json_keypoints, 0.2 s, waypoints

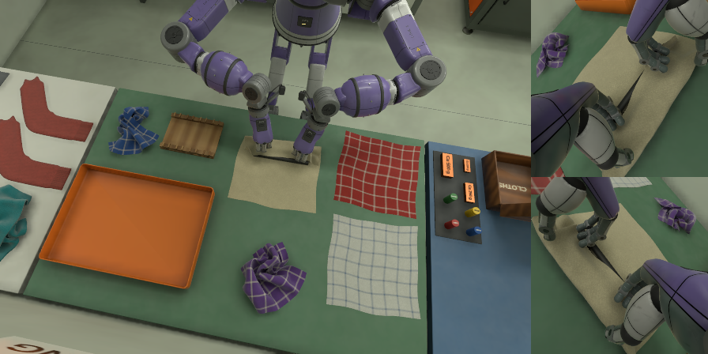R 469 -70 40, -24 -10 -96, 89 36 -27, 37, tips 15 21 124, 21 73 125, 4 72 125, -13 73 122. L 477 73 38, -24 10 -97, -89 37 26, 36, tips 15 -22 124, 21 -72 125, 4 -73 125, -12 -73 122. Base. Camera 992 16 971, -37 -5 -93, -18 98 2
{"right": {"points": [498.8, -57.5, 156.1, 444.1, -79.9, 47.9, 494.7, -59.6, 32.9], "thumb": [15.0, 20.9, 124.5], "index": [21.1, 72.8, 125.4], "middle": [4.0, 72.3, 125.1], "ring": [-12.6, 73.4, 121.7]}, "left": {"points": [506.0, 61.2, 153.7, 452.2, 82.9, 45.0, 502.3, 62.4, 30.5], "thumb": [14.7, -21.5, 123.9], "index": [21.1, -72.3, 124.7], "middle": [4.1, -72.8, 125.1], "ring": [-12.3, -73.2, 121.6]}, "base": [0.0, 0.0, 0.000]}

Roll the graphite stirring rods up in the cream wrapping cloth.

{"right": {"points": [501.0, -57.5, 166.3, 446.1, -80.1, 58.2, 497.3, -59.6, 43.1], "thumb": [15.1, 20.4, 124.5], "index": [21.0, 73.1, 125.4], "middle": [4.1, 72.6, 125.1], "ring": [-12.6, 73.7, 121.7]}, "left": {"points": [508.0, 60.8, 164.8, 453.9, 82.5, 56.1, 504.5, 61.9, 41.5], "thumb": [14.8, -21.1, 123.9], "index": [21.2, -71.7, 124.9], "middle": [4.2, -73.1, 125.1], "ring": [-12.3, -73.5, 121.5]}, "base": [0.0, 0.1, 0.000]}
